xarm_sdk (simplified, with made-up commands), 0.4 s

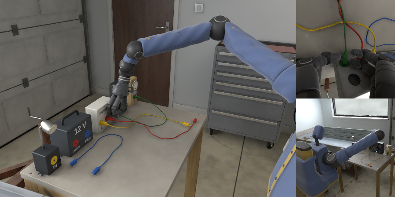R 913 -160 47, 7 33 -94, -8 94 33, 25, tips 0 -25 159, 15 23 160, -15 22 160. Base. Camera 254 779 667, 41 -81 -42, -89 -46 2
arm.set_servo_cartesian([913.4, -160.0, 47.3, 160.9, 5.6, -176.8])
arm.set_gripper_position(138)
arm.move_thumb(0.0, -24.7, 159.0)
arm.move_index(15.2, 22.6, 160.2)
arm.move_middle(-15.2, 22.5, 159.8)
base.move(0.0, 0.0, 0.0)

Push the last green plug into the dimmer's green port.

arm.set_servo_cartesian([883.3, -152.2, 75.5, 162.5, 8.2, -174.4])
arm.set_gripper_position(220)
arm.move_thumb(0.0, -31.4, 159.1)
arm.move_index(15.2, 29.7, 160.2)
arm.move_middle(-15.2, 31.4, 159.9)
base.move(-0.1, 0.0, 0.0)
